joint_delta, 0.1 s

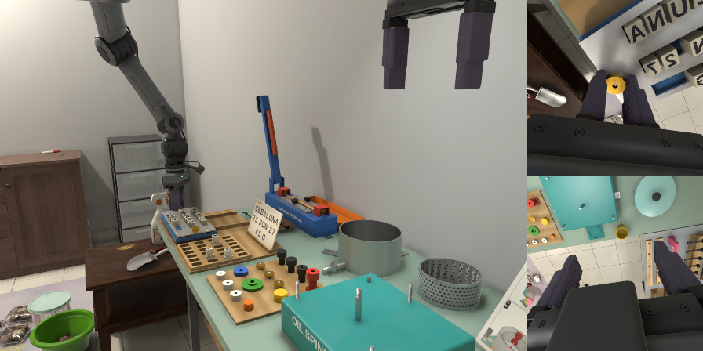R joints -27 118 4 127 -55 5 137, 340 -412 460, 0 0 -100, 0 -100 0, 94. L joints 10 59 -64 64 -32 -9 -141, 237 531 54, 0 0 -100, -66 -75 0, 24. Torso joints 734. Base. Camera -26 -740 455, 41 88 -23, 90 -43 -2

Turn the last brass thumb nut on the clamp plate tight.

R501500499500500500499500 L523505458504511507385476 B500500500
